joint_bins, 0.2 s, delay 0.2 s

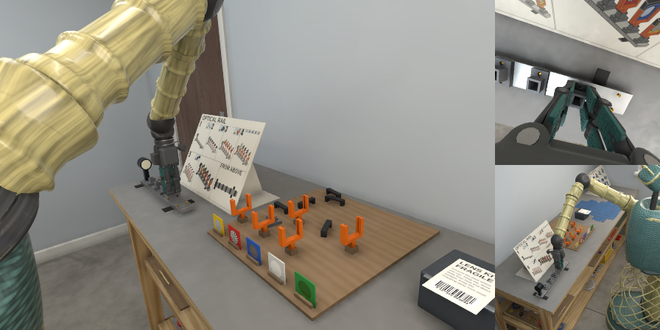R joints 122 1 45 95 -51 -50 90, 701 136 918, -1 0 -100, -41 -91 0, 21. Torso joints 638. Base. Camera -7 -617 1284, 81 50 -30, 50 -86 -8

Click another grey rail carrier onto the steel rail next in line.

127 127 127 128 128 130 128 0 128 128 128 128
